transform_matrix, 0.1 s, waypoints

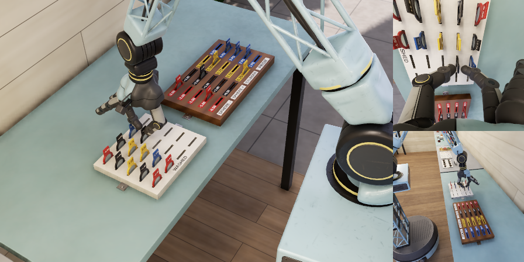R 644 -106 70, 10 -2 -99, 98 -14 11, 10, tips 0 -18 175, 30 124 157, 0 16 178, -30 125 157. Camera 69 738 996, 32 -65 -69, -91 -41 -4
matrix: 0.141 0.984 0.105 0.644 0.990 -0.139 -0.023 -0.106 -0.008 0.107 -0.994 0.070; gripper: 0.010; thumb: 0.000 -0.018 0.175; index: 0.030 0.124 0.157; middle: 0.000 0.016 0.178; ring: -0.030 0.125 0.157

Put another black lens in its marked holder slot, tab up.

matrix: 0.139 0.984 0.111 0.644 0.990 -0.138 -0.016 -0.106 0.000 0.112 -0.994 0.070; gripper: 0.002; thumb: 0.000 -0.013 0.175; index: 0.030 0.125 0.157; middle: 0.000 0.011 0.178
